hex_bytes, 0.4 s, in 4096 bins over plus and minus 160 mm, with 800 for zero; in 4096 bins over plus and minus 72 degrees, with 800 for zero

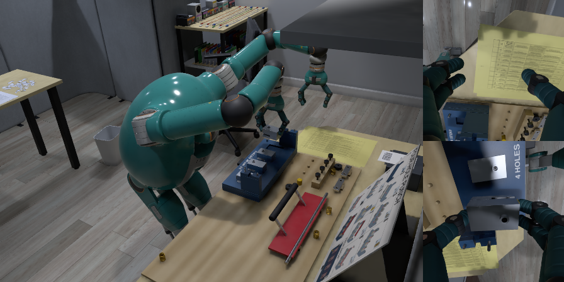R 178 709 1231, -1 100 0, -78 -1 62, 56, tips 0 -37 145, 12 36 146, -12 36 147. L 383 708 1430, 0 100 -1, 88 0 -48, 75, tips 0 46 145, 12 -46 146, -12 -46 146. Base. Camera 852, -4 52 86, 100 7 0

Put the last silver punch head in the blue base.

6CF7FAA928057F9780AC3800800800800800800800800800800800800800800800679800800800800800800800800800800800800
